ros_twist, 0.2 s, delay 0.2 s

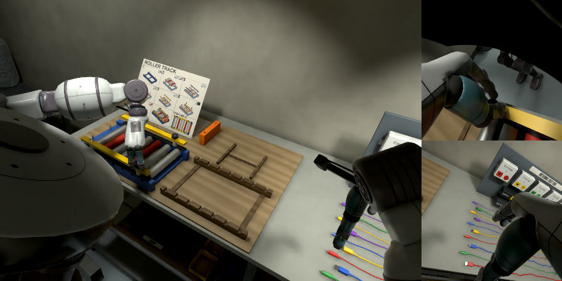R 635 -256 320, 0 0 -100, 100 0 0, 119, tips 21 -14 152, 30 130 154, 6 130 155. L 491 425 126, -1 1 -100, 53 85 0, 13, tips 35 -42 152, 31 -76 153, 4 -76 154. Base. Camera 128 -288 795, 59 56 -59, 72 -70 6

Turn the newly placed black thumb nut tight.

right_twist: {linear: {x: 0.000, y: 0.000, z: 0.000}, angular: {x: 0.00, y: 0.00, z: 0.00}}
right_gripper: {position: 0.119}
right_thumb: {thumb_x: 0.000, thumb_y: 0.000, thumb_z: 0.000}
right_index: {index_x: 0.000, index_y: 0.000, index_z: 0.000}
right_middle: {middle_x: 0.000, middle_y: 0.000, middle_z: 0.000}
left_twist: {linear: {x: 0.008, y: 0.005, z: 0.093}, angular: {x: 0.00, y: 0.01, z: 0.33}}
left_gripper: {position: 0.027}
left_thumb: {thumb_x: -0.022, thumb_y: 0.038, thumb_z: 0.003}
left_index: {index_x: 0.000, index_y: -0.037, index_z: 0.003}
left_middle: {middle_x: 0.000, middle_y: -0.037, middle_z: 0.000}
cmd_vel: {linear: {x: 0.000, y: 0.000}, angular: {z: 0.00}}
